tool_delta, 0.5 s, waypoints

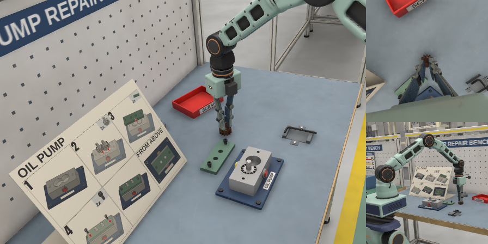R 69 658 919, 0 100 1, 86 -1 51, 13. Base. Camera 702, -6 57 82, 99 11 0

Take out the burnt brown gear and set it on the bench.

R499500503500500500519
